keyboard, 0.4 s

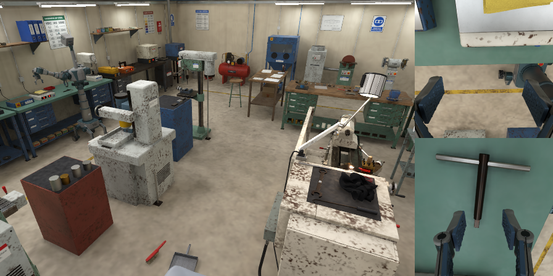R -2575 1328 4717, 0 100 0, 96 0 -27, 48. L -2737 1171 4230, 0 100 0, 48 0 88, 96. Base. Camera 1443, 0 46 89, 100 0 0

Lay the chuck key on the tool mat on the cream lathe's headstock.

R> a1 f21 w4 e7
